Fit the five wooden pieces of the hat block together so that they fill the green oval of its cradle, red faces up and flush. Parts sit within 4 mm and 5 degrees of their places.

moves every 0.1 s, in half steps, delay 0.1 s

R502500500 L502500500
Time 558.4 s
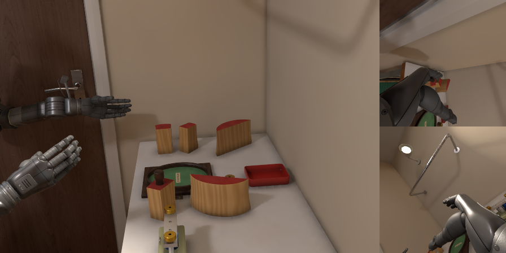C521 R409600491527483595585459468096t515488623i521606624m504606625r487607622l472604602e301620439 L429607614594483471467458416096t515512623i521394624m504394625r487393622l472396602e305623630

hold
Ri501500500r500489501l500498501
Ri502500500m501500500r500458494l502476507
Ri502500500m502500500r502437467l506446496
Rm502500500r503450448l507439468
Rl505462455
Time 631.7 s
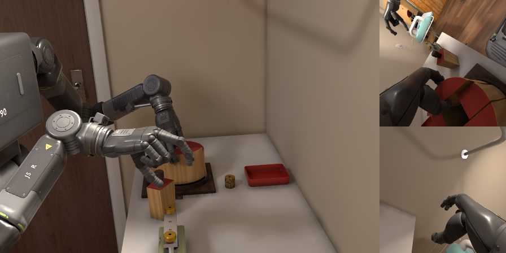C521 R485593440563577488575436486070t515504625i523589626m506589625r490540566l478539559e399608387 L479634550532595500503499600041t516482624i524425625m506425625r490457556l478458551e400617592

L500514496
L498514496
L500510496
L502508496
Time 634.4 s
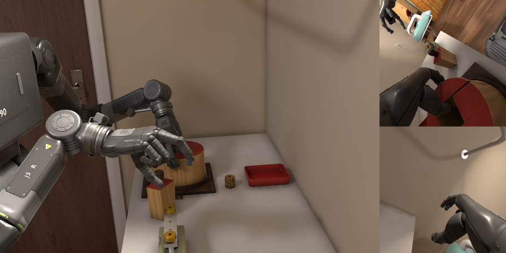C521 R485593440563577488575436486070t515504625i523589626m506589625r490540566l478539559e399608387 L479638549532595500502499600047t516486625i524424625m506423626r490457556l478458551e399617591

L500500498t500508499i500491500m500491499r500502504l500501504
Li500494500m500494499r500501503l501503504
Lt500503500m500497500r500502506l500501504
Lt500499500r500500504l500500502
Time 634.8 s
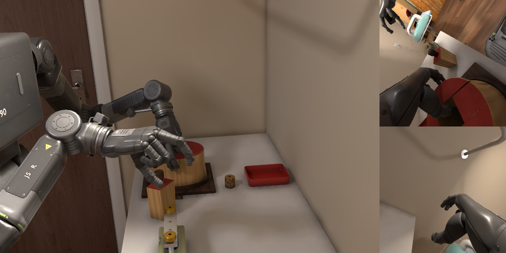C521 R485593440563577488575436486070t515504625i523589626m506589625r490540566l478539559e399608387 L479638549532595500502499600062t516493624i524416625m506415625r490459560l478460555e399617591

Lr500500504l500500502
L500496500r500500502l501500502
L500488498t500499500r500500502
L500476498l500500502
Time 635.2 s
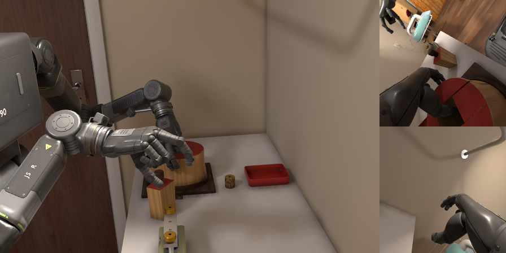C521 R485593440563577488575436486070t515504625i523589626m506589625r490540566l478539559e399608387 L479637549531595500502499600061t515492624i524416625m506415626r490459564l479460557e399617592

L500460500r500500502
L500444500r500501501
L500436500r500501501l501500501
L500438498
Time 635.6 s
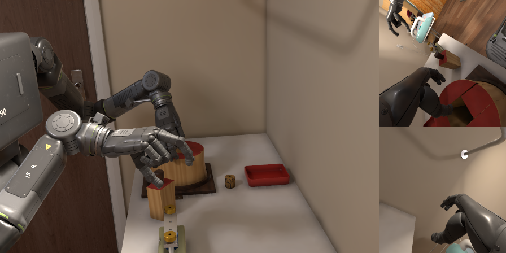C521 R485593440563577488575436486070t515504625i523589626m506589625r490540566l478539559e399608387 L479627549532595500502499600060t516491624i524416625m506415626r490460566l478460559e403614594

L500448498
L500464500l500501501
L500478500e510498497
L500488498e505502493
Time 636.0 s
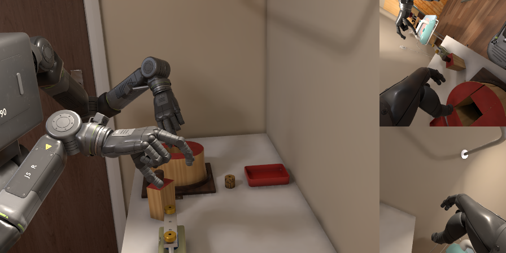C521 R485593440563577488575436486070t515504625i523589626m506589625r490540566l478539559e399607387 L479619549532595500502499600060t516491624i524416625m506415626r490460566l479461560e407612595

Le502502498
hold
hold
hold
B497500500
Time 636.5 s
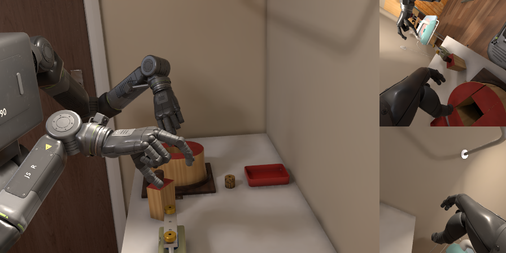C521 R485593440563577488575436486070t515504625i523589626m506589625r490540566l478539559e399608387 L479618549532595500502499600060t516491624i524416625m506415626r490460566l478461560e408612595

B486499500
B472497500
B462496500
L486492500500500498500 B462497500
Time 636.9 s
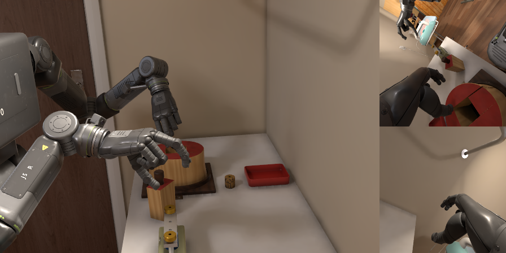C521 R481594440563577488576436486070t515504625i523589626m506589625r490540566l478539559e393608388 L475619550531595500502499600060t516491624i524416625m506415626r490460566l478461560e402612595

B472498500
hold
hold
hold
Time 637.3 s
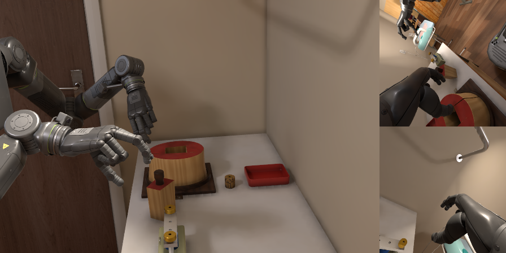C521 R465592442564576488575435486070t515504625i523589626m506589625r490540566l478539559e382607389 L460618551532595500502499600060t516491624i524416625m506415626r490460566l478461560e391612596

hold
hold
L486494500
hold
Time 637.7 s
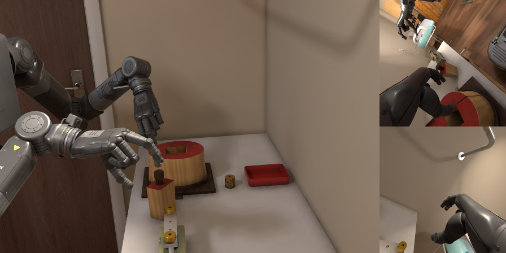C521 R468593441563577488575436486070t515504625i523589626m506589625r490540566l478539559e382608389 L462619551531595500502499600060t516491624i524416625m506415626r490460566l478461560e391612596

hold
hold
hold
L501492494500496500500t499496501i499503500m500504500
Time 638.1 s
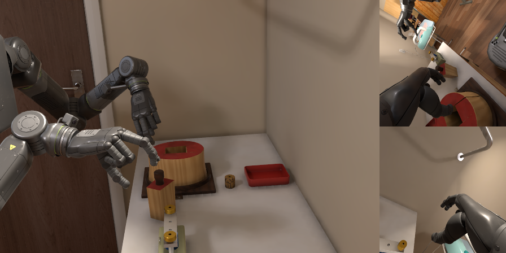C521 R468593441563577488575436486070t515504625i523589626m506589625r490540566l478539559e382608389 L462618551532595500502499600060t516491624i524416625m506415626r490460566l478461560e391612596

L501484488498488500500t499494501i499505500m500505500
L503482473494476501500t500499500i500501500m500501500
L507488461490464501500t501489499i500505500m500505499r500500499l500500499
L508492451488454499500t500500499i500502500m500502500r500499500
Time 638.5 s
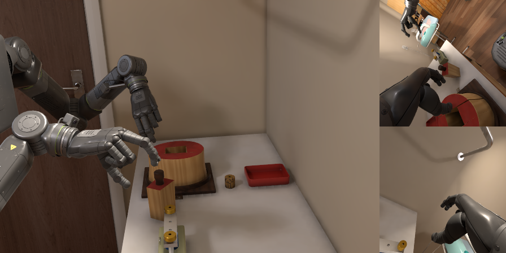C521 R468593441563577488575436486070t515504625i523589626m506589625r490540566l478539559e382608389 L462616548531595501493501600053t515487625i523419625m506419626r490460566l478461560e391613595

L510494448490448499500t500493499i500504499m500505499r500500499e494534452
L510496446488446499500t500503500i500499500m500499500r500500501l501500500
L512496446488446499500i500499500m500499500
L510498446488448499500
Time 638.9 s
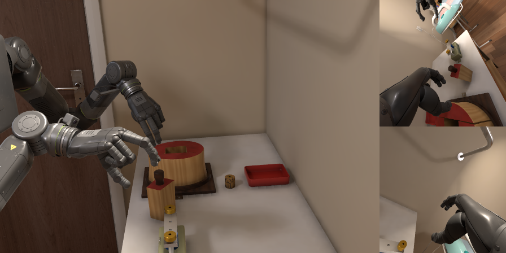C521 R468593441563577488575436486070t515504625i523589626m506589625r490540566l478539559e382608389 L465615536530595505453510588046t515483624i524422625m506422625r490460566l479461559e391621582

L510498446490448497500
L512500448490448497500e498530418
L512500448490448497500
L510502446489446495500e498520420
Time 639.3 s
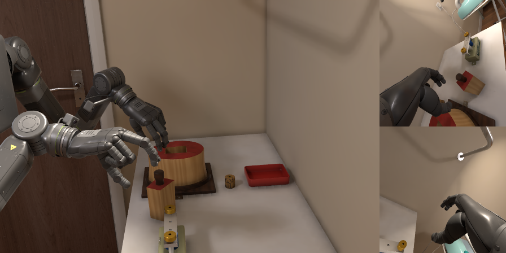C521 R468593441563577488575436486070t515504625i523589626m506589625r490540566l478539559e382607389 L467615527528596507427517566049t515485624i524421625m506421625r490460566l479461559e391626570

L510504450489448495500e505510445
L509506455491454495500e514500470
L510510463494460497500e520494485
L507516475494470497500e513496492
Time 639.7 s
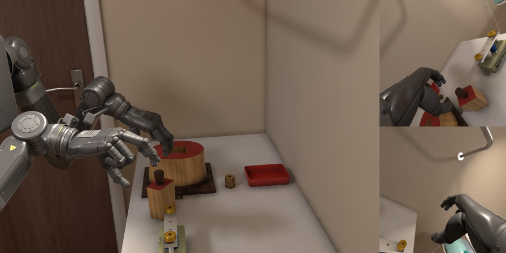C521 R468593441563577488575436486070t515504625i523589626m506589625r490540566l478539559e382608389 L469616515528596510409523533049t515485624i524421625m506421625r490460566l479461559e392629558

L504518483496480498500e504500498
L501512492498490498500e503498506
L500506498e506496513
Le505498511
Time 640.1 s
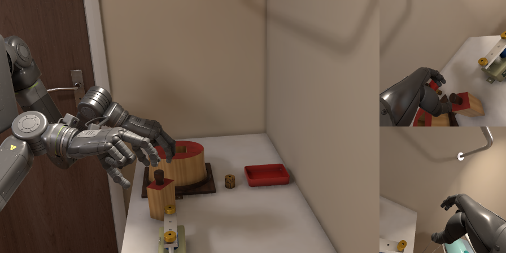C521 R468593441563577488575436486070t515504625i523589626m506589625r490540566l478539559e382608389 L470620511528595512405525517049t515485624i524421625m506421625r490460566l479461559e394628558

hold
hold
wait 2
L500498502
L498498504
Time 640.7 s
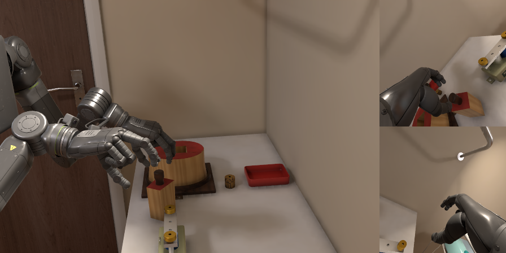C521 R468593441563577488575436486070t515504625i523589626m506589625r490540566l478539559e382608389 L470620511528595512405525517049t515485624i524421625m506421625r490460566l479461559e394628559

hold
hold
L500500500
hold
L500506500t500499500i500501500m500501500
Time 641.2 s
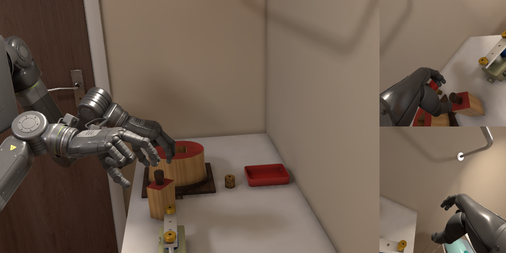C521 R468593441563577488575436486070t515504625i523589626m506589625r490540566l478539559e382608389 L470620512528595512405525517049t515485624i524421625m506421625r490460566l479461559e394628559

L498514502
L498526502
L498534502
L498538502
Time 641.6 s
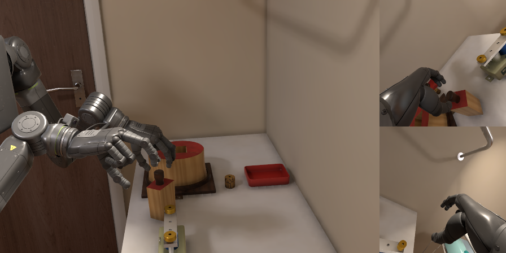C521 R468593441563577488575436486070t515504625i523589626m506589625r490540566l478539559e382608389 L470625512528595512405525517047t515484624i524422625m506422625r490460566l479461559e391629560

L498536502500500502500
L498526502
L500514500
L500504500
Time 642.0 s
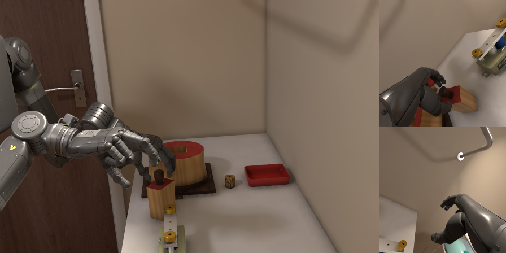C521 R468593441563577488575436486070t515504625i523589626m506589625r490540566l478539559e382608389 L469631512527596512405524517047t515484624i524422625m506422625r490460566l479461559e388629562

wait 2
Lt500497500i500503500m500502500
Lt500495500i500505500m500505500
Li500505500
Lt499496500i500505500m500505500
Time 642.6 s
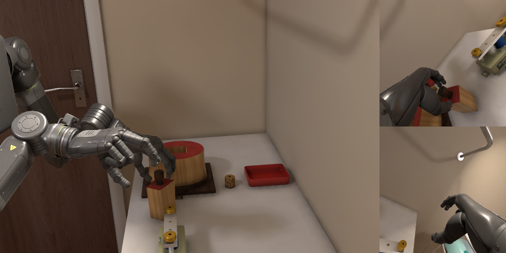C521 R468593441563577488575436486070t515504625i523589626m506589625r490540566l478539559e382608389 L469631512527596512405524517042t516482624i524425625m506424625r490460566l479461559e387629562

Lt499497500i500505500m500505500
Lt500497500i500505500m500505500
Lt500497500i500505500m500505500
Lt500496500i500505500m500505500
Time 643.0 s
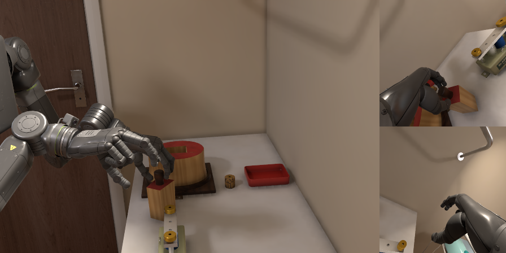C521 R468593441563577488575436486070t515504625i523589626m506589625r490540566l478539559e382608389 L469631512527596512405524517032t515478624i524431625m506431625r490460566l479461559e387629562

Lt500496500i500505500m500505500
Lt500496500i500505500m500505500
Lt500499500i500505500m501500500
Lt501486497i499506498m500506498r500500498l500500499
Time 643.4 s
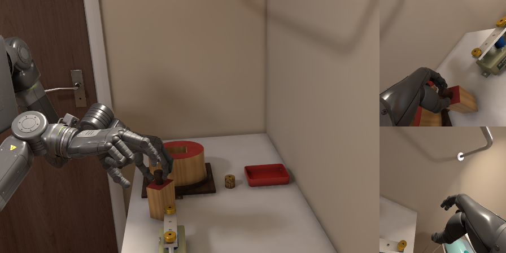C521 R468593441563577488575436486070t515504625i523589626m506589625r490540566l478539559e382608389 L469631512527596512405524517023t515475624i524437626m506436626r490460566l479461559e388629562

Lt503471490i498513495m499513494r500500497l500500498
Lt504465485i497516493m499516492r500500497l501500497
L500496500t503472490i498513495m499513494r500500497
L500484500t503472490i498515495m499515494r500500497l501499497
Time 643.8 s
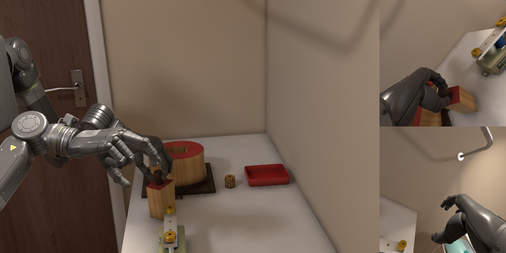C521 R468593441563577488575436486070t515504625i523589626m506589625r490540566l478539559e382608389 L469632512527596512405524517019t515472624i524438625m506437625r490460564l479461557e387629562

L500466500r500500497
L500440502r500500497l500500498
L500420502t503469488i497515494m500515493r500500497l500500498
L501406506502504500500t504466485i497517493m500517492l500500498
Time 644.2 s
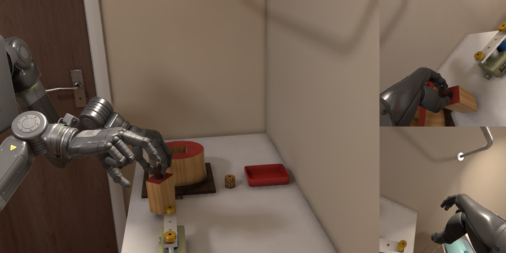C521 R468593441563577488575436486070t515504625i523589626m506589625r490540566l478539559e382608389 L470623512527596512405525517019t515472624i524438625m505437625r490460560l479461554e394628559

L502406514502508500500t505462483i496519492m500519491r500499498l500499498
L506410534502518498500t505461481i496520492m499520490r500499498e558470517
L509420555504530498500l500499499
L514444579506544497500r499499499l500499499
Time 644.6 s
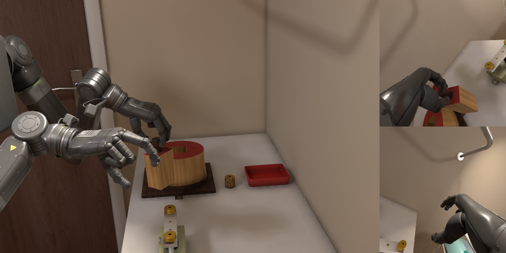C521 R468593441563577488575436486070t515504625i523589626m506589625r490540566l478539559e382607389 L471604517529595511407525527018t515471624i523438625m504438625r491459557l479460552e406622562

L518468595506552497500
L519484603503556496500t504463482i496522490r499499499l500499499
L516492601503558494500e459476598
L516498599503558494500e462474583
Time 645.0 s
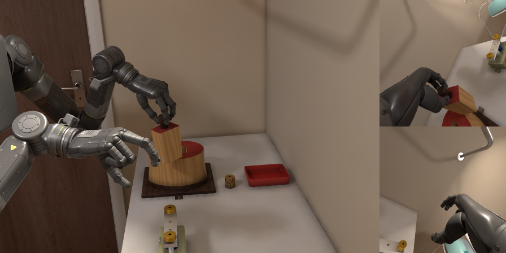C521 R468593441563577488575436486070t515504625i523589626m506589625r490540566l478539559e382608389 L474598534533594504421525556017t515470624i523437626m501439625r490458557l478459551e403618578

L518500595503556494500i499524490r500499499e474470568
L519500588501552492500t502463483e486470552
L515504575499544494500
L509510555500532496500
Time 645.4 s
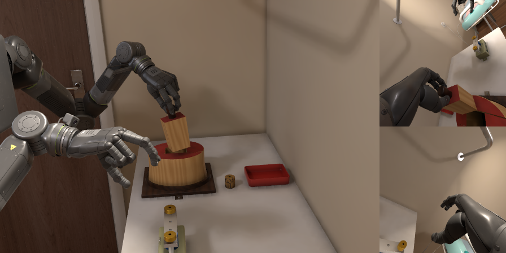C521 R468593441563577488575436486070t515504625i523589626m506589625r490540566l478539559e382607389 L478598554537592491452527583017t516470623i521436625m501439625r490458556l478458550e397612593

L506514534502522496500
L501510512t501463483r500499500
L498504502
hold
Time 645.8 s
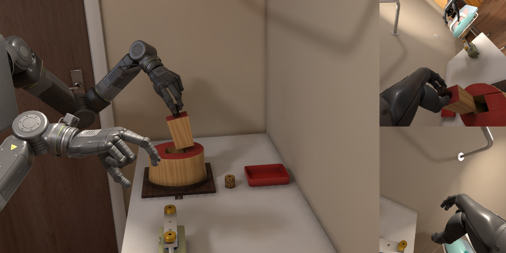C521 R468593441563577488575436486070t515504625i523589626m506589625r490540566l478539559e382607389 L480601563538591485468528590017t515470624i521436625m501439625r490457556l478458550e397609597

hold
Lt501463483m504519490
hold
hold
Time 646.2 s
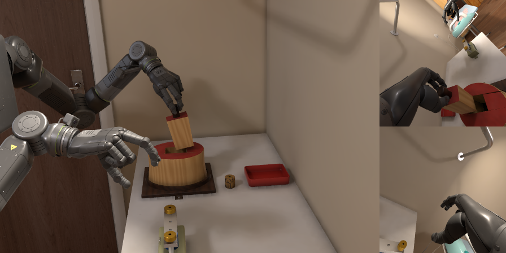C521 R468593441563577488575436486070t515504625i523589626m506589625r490540566l478539559e382608389 L480601563538591485467528590017t514470623i521436625m499440624r490457556l478458550e397610597

Lt501464483m506519489
L500496496
L499496494
hold
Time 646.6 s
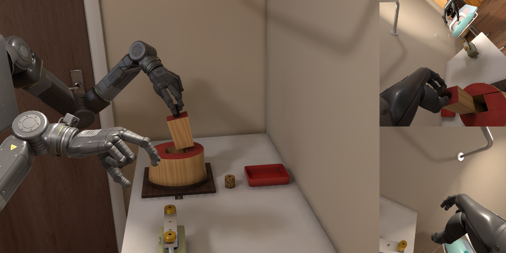C521 R468593441563577488575436486070t515504625i523589626m506589625r490540566l478539559e382608389 L480601562538591485467528590017t513470623i521437625m499440624r490457556l478458550e397610596

hold
Lt501463483m506520488
hold
L496498498498502500500
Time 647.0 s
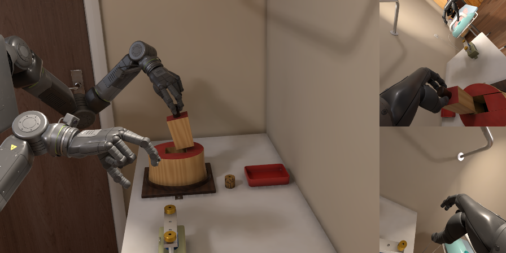C521 R468593441563577488575436486070t515504625i523589626m506589625r490540566l478539559e382608389 L480601562538591485467528590017t511471623i521438625m501438625r490457556l478458550e397610596

L494500499496506502500
L494502499498506504500
L496500497
L498502496t508463484i499520492m503522489
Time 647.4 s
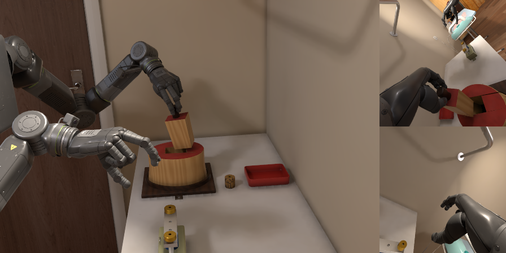C521 R468593441563577488575436486070t515504625i523589626m506589625r490540566l478539559e382608389 L479602562535592483470529591017t507471623i521439625m502437625r490457556l478458550e397609596

L496506498
L496506498t510463483m501521489
L494504499498500502500t513462483m496518492
L492502497t516462483
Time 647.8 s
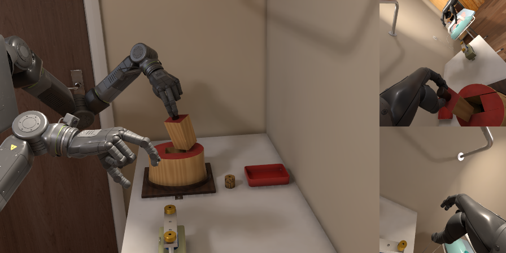C521 R468593441563577488575436486070t515504625i523589626m506589625r490540566l478539559e382608389 L479603562535592482470529591015t502471622i524443624m509437625r490457556l478458550e396610596

L490500497500500504500t518462483m497520490
L490498497500500504500
L490498497500500504500
L492500497500500504500t515461482i496519491
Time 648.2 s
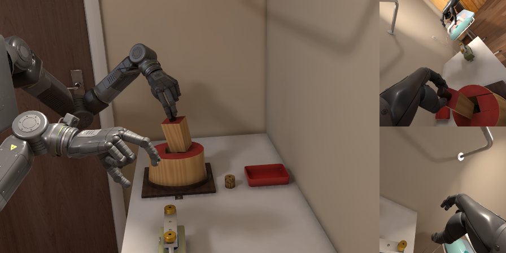C521 R468593441563577488575436486070t515504625i523589626m506589625r490540566l478539559e382608389 L476604562532593482469528591017t508471623i524440625m506437625r490457556l478458550e395610597

L494502499500500504500
L498506498501500506500
L500498498500500500500t514461482
L498498498500500500500
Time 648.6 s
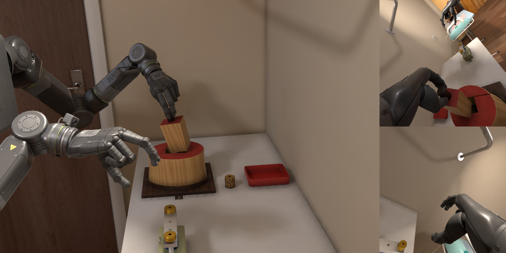C521 R468593441563577488575436486070t515504625i523589626m506589625r490540566l478539559e382607389 L476604562530594483468527591018t510471624i521438625m505437625r490457556l478458550e395610597

hold
hold
L500500498
Lt506461481i500523490m500516492
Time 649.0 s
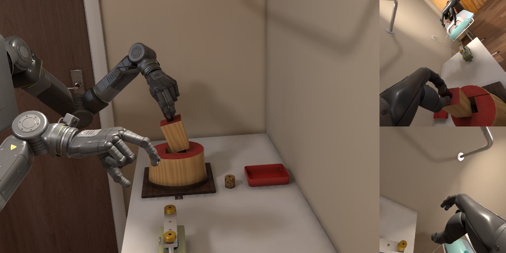C521 R468593441563577488575436486070t515504625i523589626m506589625r490540566l478539559e382608389 L476604562530594483468527591018t518472624i520437625m505440624r490457556l478458550e395610597

hold
L498496498t503460481m500515493
L498492498
L502488500
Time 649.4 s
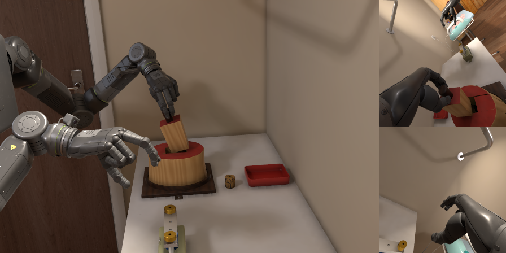C521 R468593441563577488575436486070t515504625i523589626m506589625r490540566l478539559e382608389 L475604562530594482468527591018t518472624i524438625m507440624r490457556l478458550e395610597

L508486499498500498500
L512488499499500494500t502461482i496523490
L514492498499498492500
L510494501
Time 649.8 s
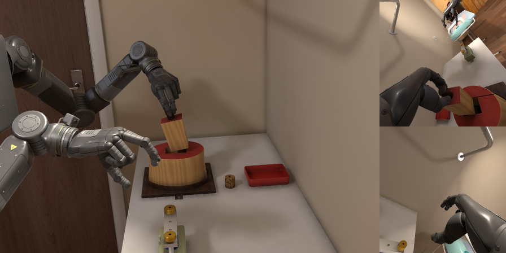C521 R468593441563577488575436486070t515504625i523589626m506589625r490540566l478539559e382608389 L478602562532593482469529591018t518472624i521437625m507440624r490457556l478458550e397609597

L506494499500500496500
Lt500461481m498515493
hold
hold
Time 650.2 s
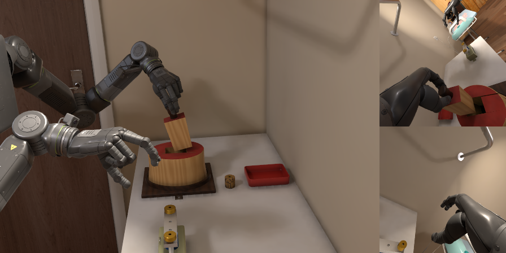C521 R468593441563577488575436486070t515504625i523589626m506589625r490540566l478539559e382608389 L479602562534592481469530590018t518472624i519437625m505440624r490457556l478458550e397609597

Lt499461481
L500496498502502502500
L502496498
L502496500500502502500
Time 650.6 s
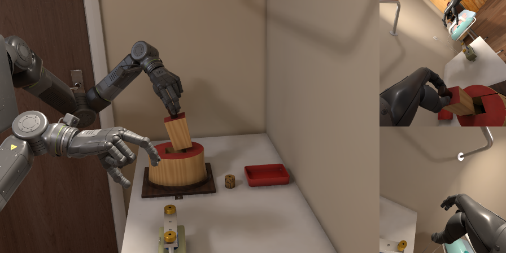C521 R468593441563577488575436486070t515504625i523589626m506589625r490540566l478539559e382608389 L479602562533592482469529591018t516472624i519437625m504440624r490457556l478458550e397609597

L502496498500504504500
L502494498500504504500t500461481
L504494498502504504500
L504494498502504504500
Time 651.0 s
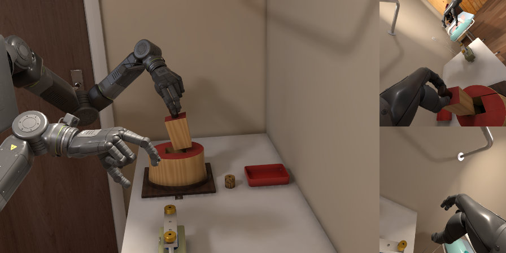C521 R468593441563577488575436486070t515504625i523589626m506589625r490540566l478539559e382608389 L480601562530594481471528592018t514472624i519437625m504439625r490457556l478458550e400607598

L502494498500504502500t501461482m501516492
L500496498500502502500
L500498498
L500500498
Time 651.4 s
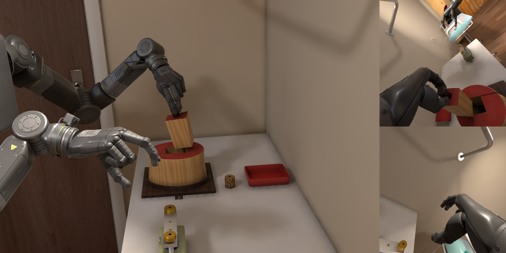C521 R468593441563577488575436486070t515504625i523589626m506589625r490540566l478539559e382608389 L480601562528594481472527592018t512472624i519437625m504439625r490457556l478458550e402606598

L500504498500502500500
L498506498
L496506498
L494506499
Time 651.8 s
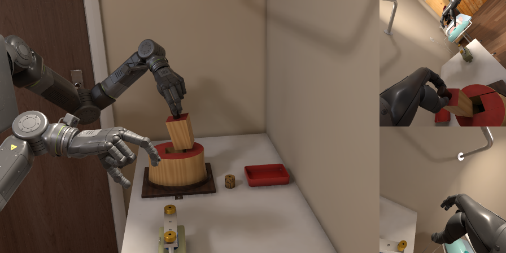C521 R468593441563577488575436486070t515504625i523589626m506589625r490540566l478539559e382608389 L481603562528594481473527593018t511472624i519437625m504438625r490457556l478458550e401606598

L492504497500500502500
L492500497500500504500
L490498497500500504500
L490498497500500504500
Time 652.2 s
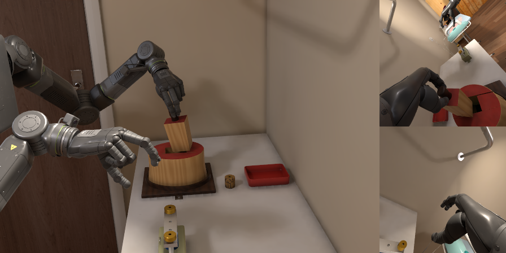C521 R468593441563577488575436486070t515504625i523589626m506589625r490540566l478539559e382607389 L479604562526595481472526593018t511472624i519437625m504438625r490457556l478458550e400607598

L492498497500500504500
L494500499500500504500
L496504498498500504500
L500506498499500506500
